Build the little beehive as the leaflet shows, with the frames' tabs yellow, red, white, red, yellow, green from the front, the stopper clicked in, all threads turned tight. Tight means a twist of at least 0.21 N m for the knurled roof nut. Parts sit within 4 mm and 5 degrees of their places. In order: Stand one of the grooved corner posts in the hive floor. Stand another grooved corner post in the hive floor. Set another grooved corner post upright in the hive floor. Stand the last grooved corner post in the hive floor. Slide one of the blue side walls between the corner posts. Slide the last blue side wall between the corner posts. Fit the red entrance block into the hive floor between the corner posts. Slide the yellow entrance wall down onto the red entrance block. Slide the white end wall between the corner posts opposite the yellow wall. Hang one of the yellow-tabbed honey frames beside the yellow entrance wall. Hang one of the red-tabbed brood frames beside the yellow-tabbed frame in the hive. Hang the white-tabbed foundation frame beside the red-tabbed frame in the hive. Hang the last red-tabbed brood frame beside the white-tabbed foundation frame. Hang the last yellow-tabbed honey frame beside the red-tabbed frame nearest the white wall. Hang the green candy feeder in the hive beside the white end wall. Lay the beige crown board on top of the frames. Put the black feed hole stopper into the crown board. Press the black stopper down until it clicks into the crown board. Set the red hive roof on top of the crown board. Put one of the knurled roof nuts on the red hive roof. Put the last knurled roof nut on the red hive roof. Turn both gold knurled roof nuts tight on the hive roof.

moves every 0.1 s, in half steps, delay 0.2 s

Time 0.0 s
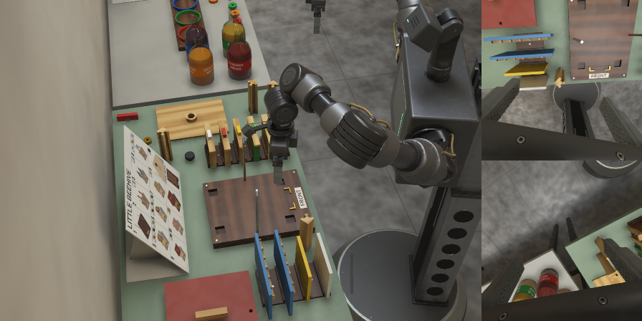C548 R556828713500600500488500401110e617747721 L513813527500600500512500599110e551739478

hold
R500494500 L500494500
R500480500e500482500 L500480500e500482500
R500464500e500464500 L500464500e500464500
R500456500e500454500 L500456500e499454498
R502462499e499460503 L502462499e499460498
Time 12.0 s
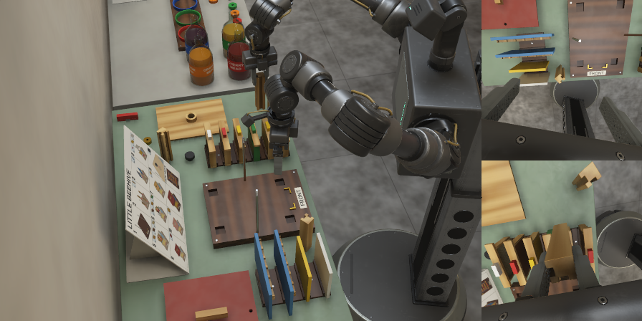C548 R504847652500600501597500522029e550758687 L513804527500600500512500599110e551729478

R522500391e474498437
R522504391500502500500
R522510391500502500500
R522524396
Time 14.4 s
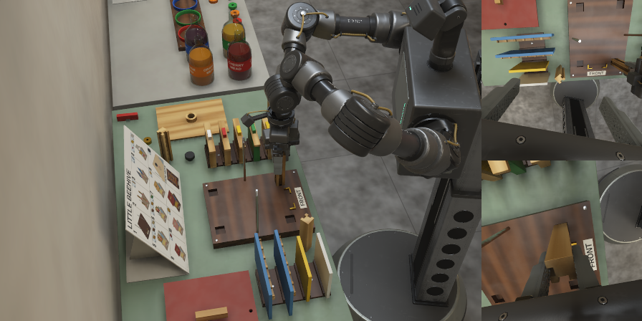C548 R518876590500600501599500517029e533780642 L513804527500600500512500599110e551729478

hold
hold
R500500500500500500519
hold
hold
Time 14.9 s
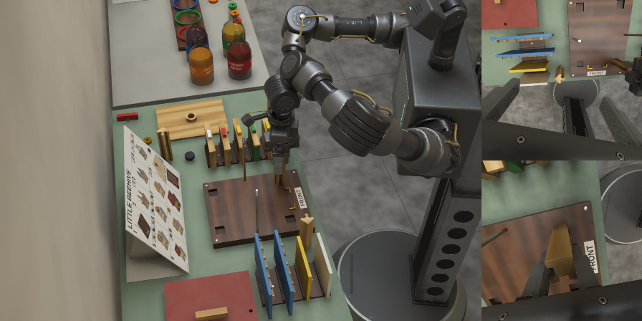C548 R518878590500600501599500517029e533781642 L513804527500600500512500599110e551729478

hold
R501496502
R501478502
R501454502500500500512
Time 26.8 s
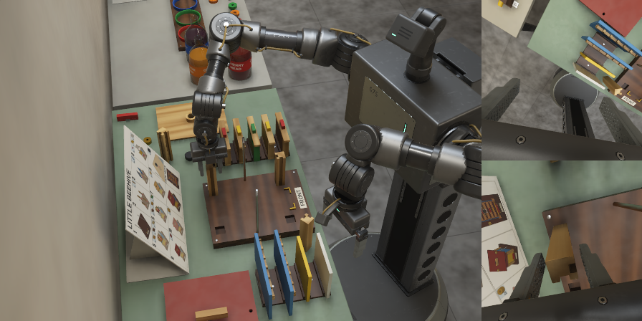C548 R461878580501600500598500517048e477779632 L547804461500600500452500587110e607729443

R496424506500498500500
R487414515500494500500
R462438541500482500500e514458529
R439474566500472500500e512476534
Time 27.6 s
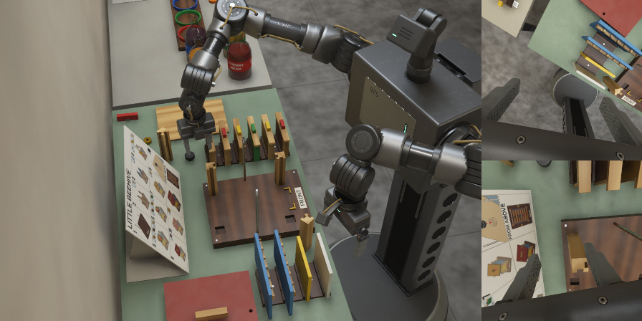C548 R450861592501600499594500534060e480768640 L547804461500600500452500587110e607730443

R426514581501464502500e495528509
R426516581501464502500
R427516578501466502500
R431514572501468502500e489528474
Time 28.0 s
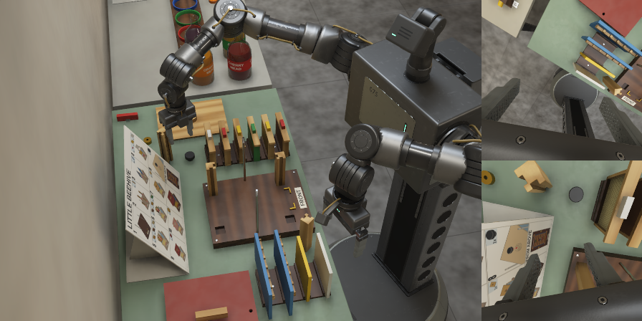C548 R433864610501600499580500560060e480775644 L547804461500600500452500587110e607730443

R444512559501472502500e489532472
R462508541501480502500e490530471
R478504519501490502500
hold
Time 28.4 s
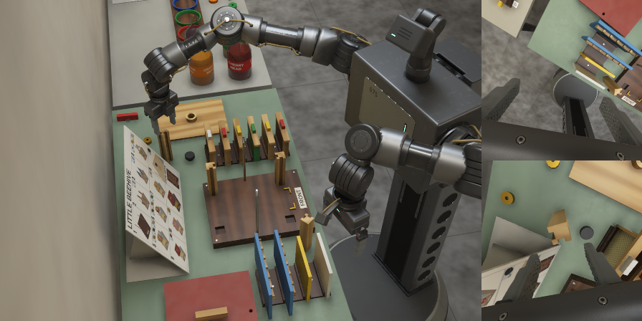C548 R420867624500600499566500575060e478781638 L547804461500600500452500587110e607729443

R500500500
hold
R502502499
R502518499
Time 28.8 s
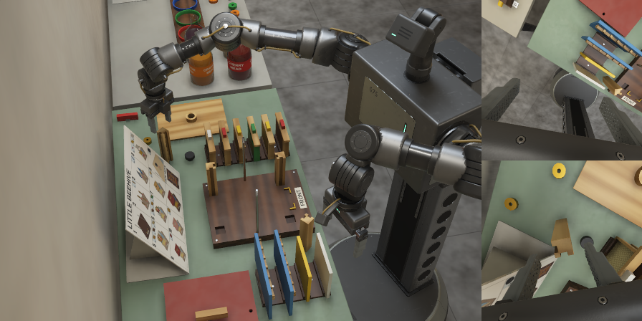C548 R418867626500600500564500577060e477781638 L547804461500600500452500587110e607729443

R504536498502500499500
R502546499e494538496
R500548500
R501544502
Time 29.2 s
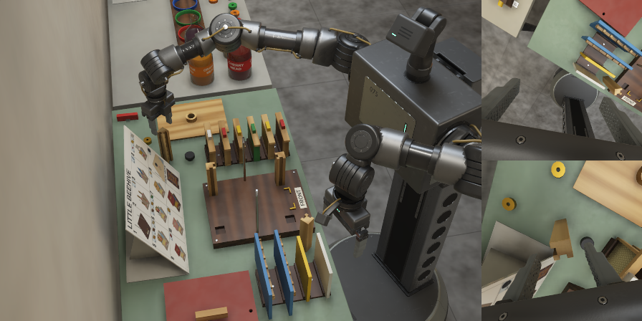C548 R418871626500600500564500577060e477784638 L547804461500600500452500587110e607729443

R500536500
R500522500
R500510500
R500502500
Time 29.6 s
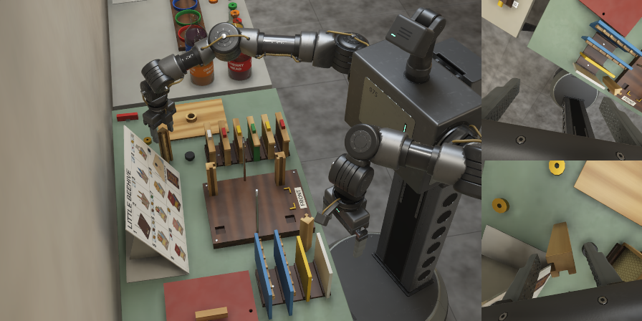C548 R418880626500600500564499577060e477790636 L547804461500600500452500587110e607730443

hold
R500500500500502500460
R500500500500500500460
R502500499500500500460
R500500500500500500460
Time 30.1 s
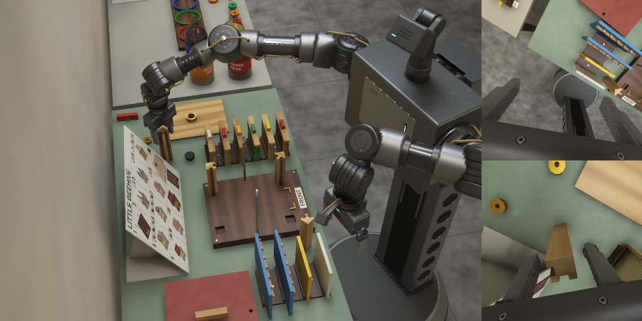C548 R418881626500600500565500576059e476792636 L547804461500600500452500587110e607730443

R500498500500500500462
hold
hold
hold
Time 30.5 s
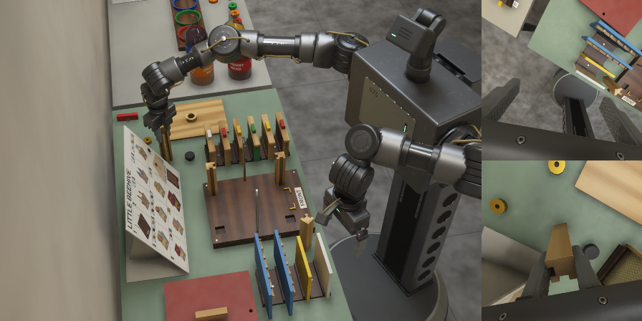C548 R418881626500600500564499577029e476792636 L547804461500600500452500587110e607730443

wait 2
R505478497500496500500
R510456493500492500500
R524444481500480500500
R537448471500470500500
R543452465500462500500
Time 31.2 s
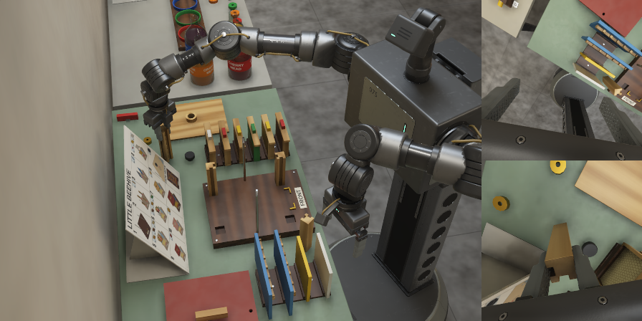C548 R419877625500600500562500578029e477788638 L546804461500600500452500587110e607730443

R542452464500462500500
R541454462499460498500
R541454462499460498500
R541454460499462498500
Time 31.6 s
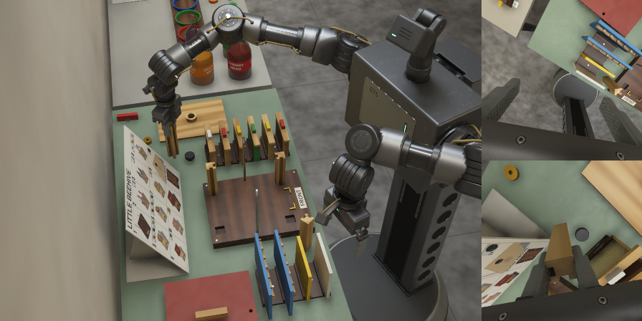C548 R427867619499600501542500591029e479779645 L547804461500600500452500587110e607730443

R538454459500462500500
R537454457500462500500
R537454457500462500500
R537454457499462498500e507460488
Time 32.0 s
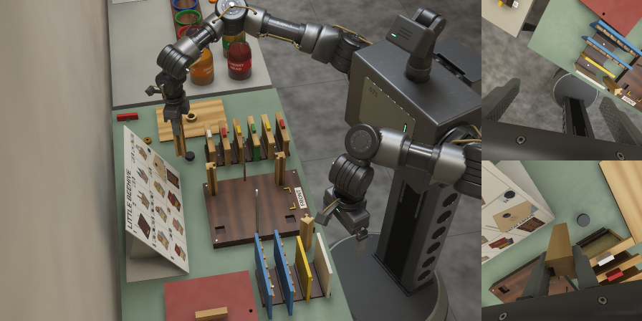C548 R436857609499600500511500599029e482770647 L547804461500600500452500587110e607730443

R537454457499460498500
R534454456500462500500
R533454455500462500500e508460476
R531454454500462500500e512450470
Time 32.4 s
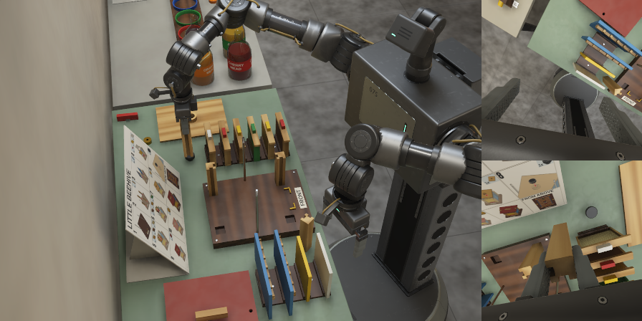C548 R443848602500600500487500599029e483764646 L547804461500600500452500587110e607729443

R531458454499462498500
R530464452500460500500
R528474453500460500500
R526484454500462500500
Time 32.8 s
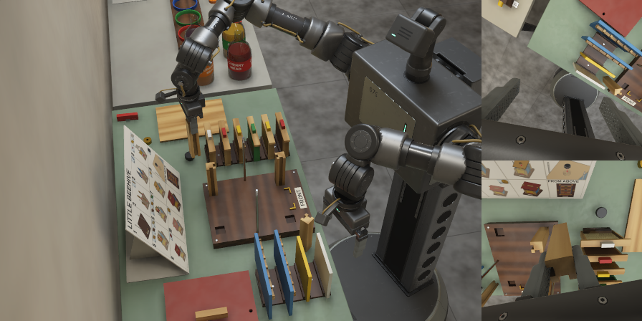C548 R450838591500600500457500590029e485754639 L547804461500600500452500587110e607730443

R525492452499462498500
R525496450499460498500
R525500450500462500500
R524500448500462500500
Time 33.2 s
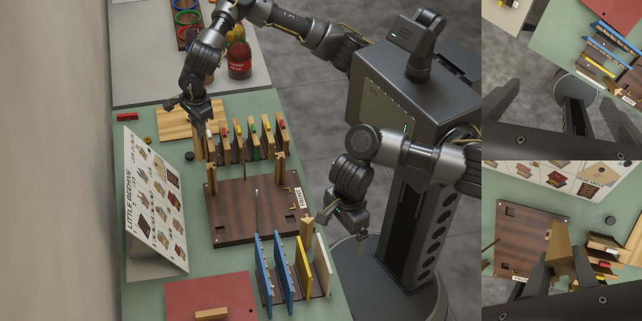C548 R455835583500600500436500577029e486752634 L547804461500600500452500587110e607730443

R522504449500462500500
R519512448500462500500
R519526448500460500500
R517542447500462500500
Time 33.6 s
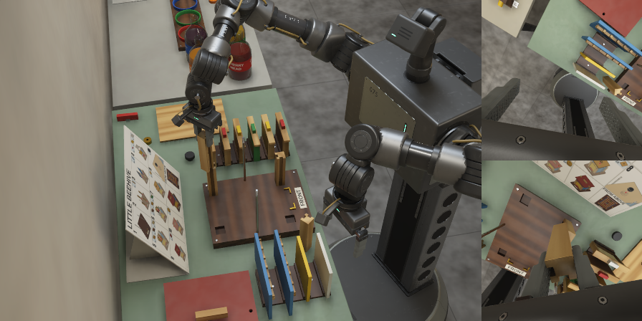C548 R460836571500600500416500554029e485751624 L547804461500600500452500587110e607730443

R517556447498462501500
R516564446498462501500
R516568446500460500500
R513570445500460500500
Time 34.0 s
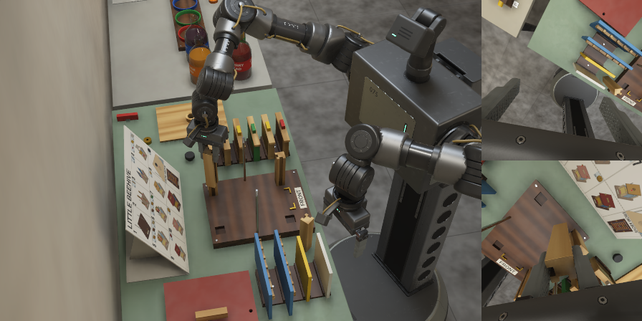C548 R463844561500600500405500532029e484754616 L547804461500600500452500587110e607730443

R511570446500462500500
R509566446498464501500
R508564449498464501500
R507554461498472501500
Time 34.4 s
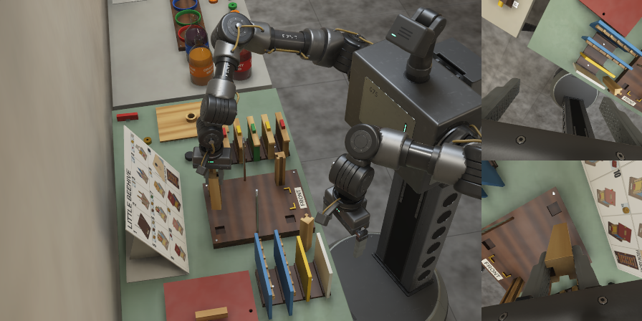C548 R466860549500600500400500501029e482765601 L547804461500600500452500587110e607730443

R506540475500484500500
R504522489500492500500
hold
hold
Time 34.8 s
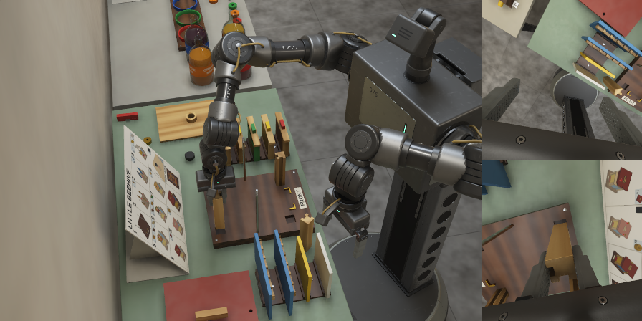C548 R468870541500600500401500484029e483771594 L547804461500600500452500587110e607730443

hold
R500510500
R499522498
R500526500
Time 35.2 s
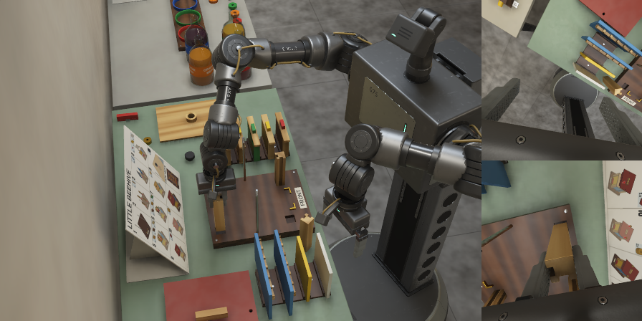C548 R468870541500600500401500483029e483771594 L547804461500600500452500587110e607730443

R500522500498500501500
R500520500
R501518502
R500510500
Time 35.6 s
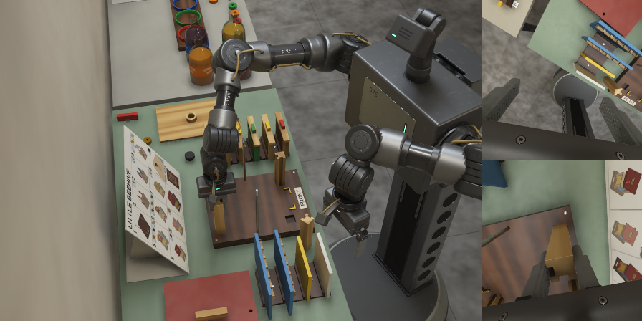C548 R468876541500600499401499483029e482775593 L547804461500600500452500587110e607730443

R500504500
hold
hold
R500500500500500500519
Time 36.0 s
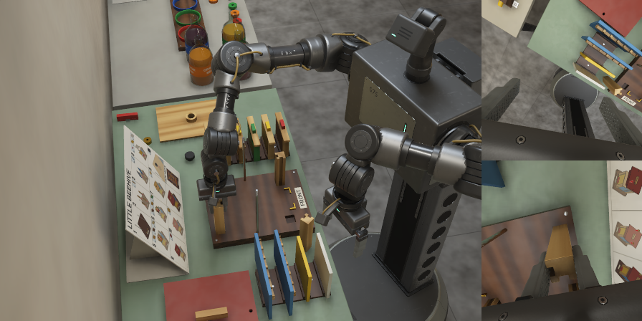C548 R468878541499600499401499483029e482776593 L547804461500600500452500587110e607730443

hold
hold
hold
hold
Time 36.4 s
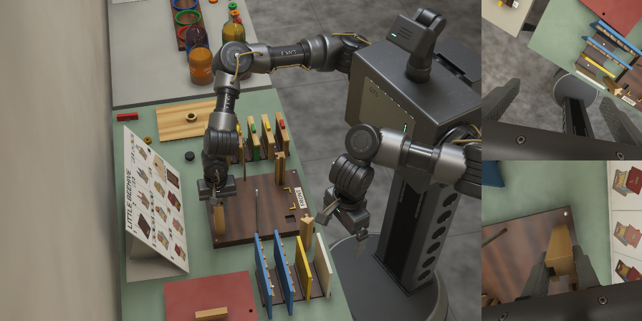C548 R468878541499600499401499483038e482776593 L547804461500600500452500587110e607730443

hold
R500488500
R500466500
R508438494500502500512
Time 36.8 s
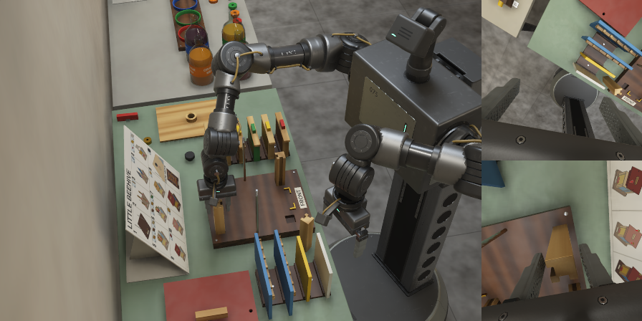C548 R468878541499600499401499483048e482776593 L547804461500600500452500587110e607730443

R520418486500508500500
R537414471500516500500
R558424458500524500500
R574448451502530499500
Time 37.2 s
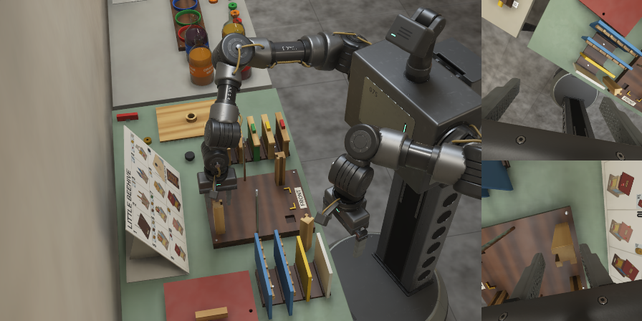C548 R470864539499600499401499487060e484766593 L547804461500600500452500587110e607730443

R585474450502536499500
R593498454499538498500
R600516462499538498500
R600524473500538500500
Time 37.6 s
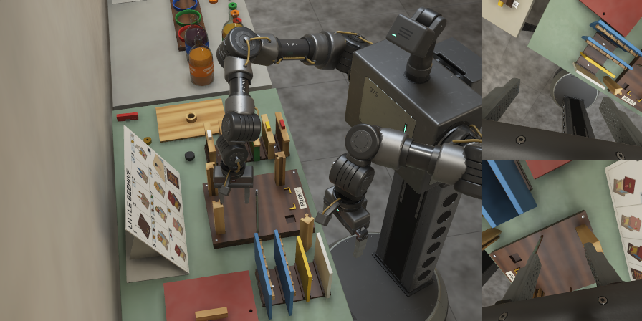C548 R486855529499600500400499510060e488763586 L547804461500600500452500587110e607730443

R604528480500540500500
R604526489499540498500
R605528500501538497500
R603528510501538497500
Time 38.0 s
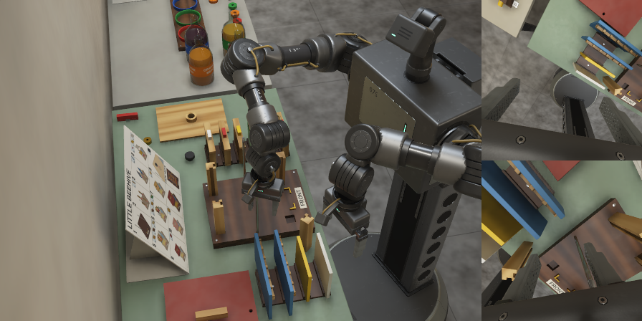C548 R504859524499600500406499533060e490766579 L547804461500600500452500587110e607730443

R599526516500538500500
R587522518500532500500e520516463
R564516518500524500500e519506471
R539510512499516498500e511496486
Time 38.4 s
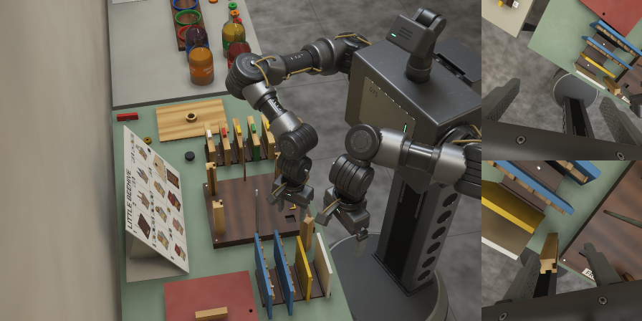C548 R525865525500600500418500557060e493772571 L547804461500600500452500587110e607730443

hold
hold
R498500501
hold
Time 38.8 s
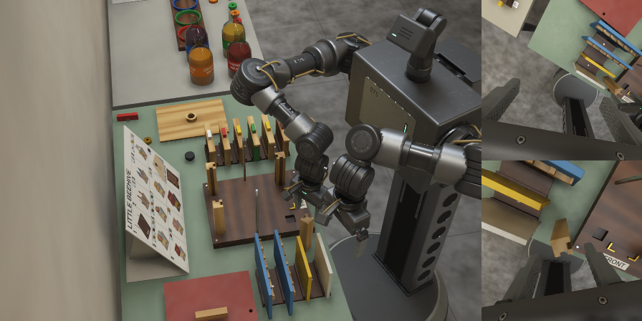C548 R535867528500600499426500567060e496773567 L547804461500600500452500587110e607730443

R500510500
R500528500503498501500
R500542500
R500550500500498500500
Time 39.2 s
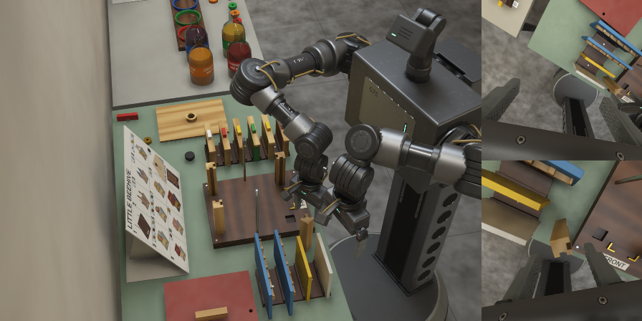C548 R534869528500600500426500567060e496775567 L547804461500600500452500587110e607730443

R500548500
R501540502
R501530502
R500518500
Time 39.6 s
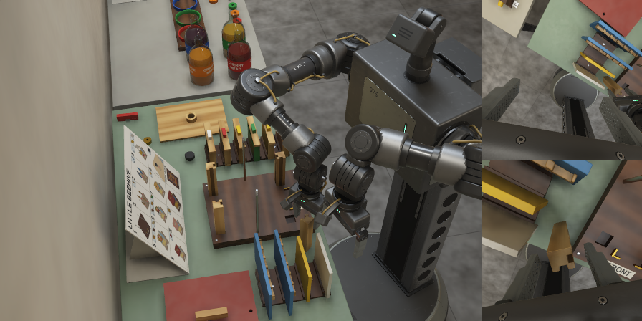C548 R534877528500600500425500566060e495781565 L547804461500600500452500587110e607730443

hold
hold
R501500502500500500460
R501500502500500500460
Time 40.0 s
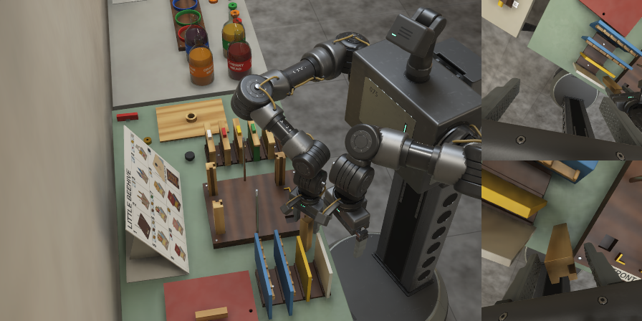C548 R534882528500600500425500566060e495784565 L547804461500600500452500587110e607730443

R501500502500500500460
R500500500500500500460
R500500500500500500464
hold
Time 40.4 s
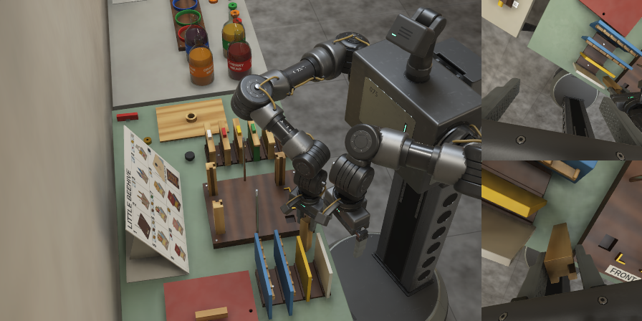C548 R535882528500600500425500566030e495784565 L547804461500600500452500587110e607730443

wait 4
R499476503500498500500
R496452506500494500500
R492438515500482500500
R489442528500470500500e492442529
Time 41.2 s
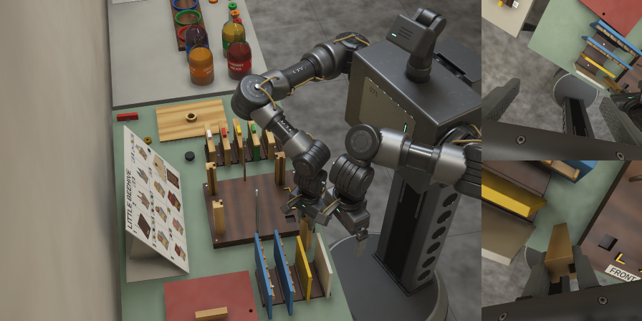C548 R534879528500600500424500565029e495781566 L547804461500600500452500587110e607730443

R487462533500464500500
R485484534500462500500
R484498535502460499500
R484500535502460499500
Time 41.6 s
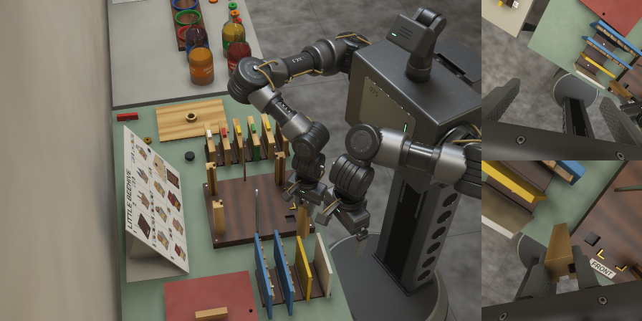C548 R532869534500600500412500548029e493772572 L547804461500600500452500587110e607729443

R485500534500462500500
R485500534500462500500
R484500537500462500500
R484500537500462500500
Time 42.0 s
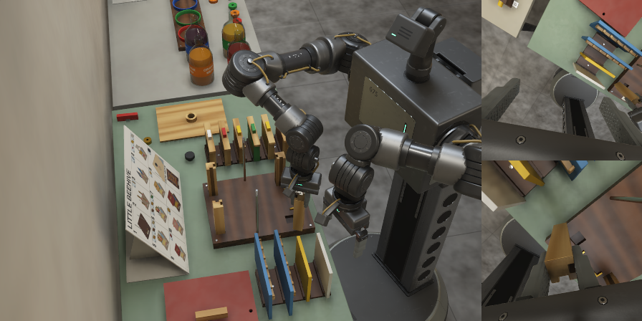C548 R529869540500600500403500525029e490772576 L547804461500600500452500587110e607729443

R485500534500462500500
R486500531500464500500
R490506525500474500500
R493510517500482500500
